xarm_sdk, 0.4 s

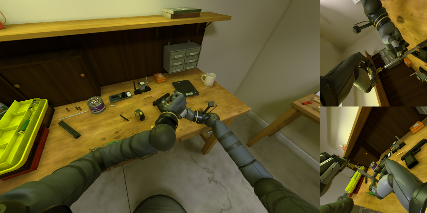R 497 -7 187, -40 92 0, 92 40 0, 0, tips 18 36 107, 19 55 108, 7 45 63, -10 43 56, -22 41 51. L 503 -13 288, 91 40 -14, -40 92 1, 0, tips 18 -37 106, 19 -51 108, 7 -45 63, -11 -43 56, -22 -41 51. Head 3 46. Camera 130 4 614, 69 4 -72, 5 -100 0
right.set_servo_cartesian([497.0, -7.3, 186.8, 24.9, -89.8, -91.4])
right.set_gripper_position(0)
right.move_thumb(18.1, 36.2, 106.7)
right.move_index(18.6, 55.3, 108.2)
right.move_middle(6.8, 44.9, 62.7)
right.move_ring(-10.3, 42.9, 55.8)
right.move_little(-21.8, 41.4, 51.2)
left.set_servo_cartesian([502.8, -12.8, 288.5, 177.2, 81.9, -159.0])
left.set_gripper_position(0)
left.move_thumb(17.8, -36.9, 105.9)
left.move_index(19.1, -51.3, 107.8)
left.move_middle(6.9, -44.7, 62.5)
left.move_ring(-10.6, -42.7, 55.8)
left.move_little(-22.3, -41.4, 50.9)
head.move(3.1, 46.1)

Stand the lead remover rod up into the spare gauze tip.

right.set_servo_cartesian([496.8, -7.7, 185.4, -10.5, -89.8, -55.9])
right.set_gripper_position(2)
right.move_thumb(19.0, 42.5, 104.4)
right.move_index(19.9, 47.3, 103.1)
right.move_middle(6.8, 44.9, 62.6)
right.move_ring(-10.7, 42.5, 56.0)
right.move_little(-21.1, 40.6, 52.0)
left.set_servo_cartesian([503.0, -12.9, 286.6, 177.0, 81.9, -159.2])
left.move_thumb(17.9, -40.4, 104.5)
left.move_index(20.0, -45.5, 103.3)
left.move_ring(-10.8, -42.8, 55.4)
left.move_little(-21.7, -41.4, 51.7)
